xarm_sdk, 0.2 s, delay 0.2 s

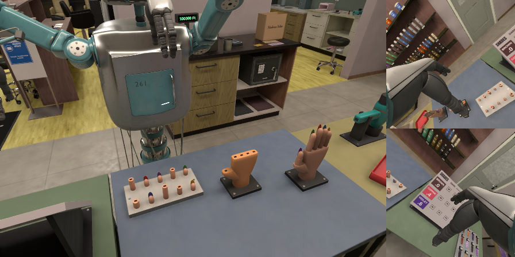R 375 -426 1156, 0 0 -100, 100 0 0, 96, tips 15 -12 123, 21 106 124, 4 106 125. L 473 -25 1286, 0 0 -100, -100 0 0, 96, tips 15 12 123, 21 -106 124, 4 -106 125. Base. Camera 1044 -162 1431, -78 30 -56, 36 93 -1
right.set_servo_cartesian([375.3, -426.2, 1156.1, -180.0, 0.0, 90.0])
right.set_gripper_position(850)
right.move_thumb(15.0, -12.0, 123.1)
right.move_index(21.2, 105.6, 124.3)
right.move_middle(4.0, 106.3, 125.3)
left.set_servo_cartesian([472.7, -25.3, 1285.7, 179.9, 0.1, -89.9])
left.set_gripper_position(850)
left.move_thumb(15.2, 12.0, 123.1)
left.move_index(21.2, -105.7, 124.2)
left.move_middle(4.1, -106.2, 125.3)
base.move(0.0, 0.0, 0.0)

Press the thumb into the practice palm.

right.set_servo_cartesian([375.0, -425.6, 1156.7, -180.0, 0.0, 90.0])
left.set_servo_cartesian([476.4, -35.4, 1257.6, 180.0, 0.0, -89.9])
left.set_gripper_position(724)
left.move_thumb(15.2, 0.5, 124.3)
left.move_index(21.2, -94.2, 125.4)
left.move_middle(4.1, -93.6, 125.3)
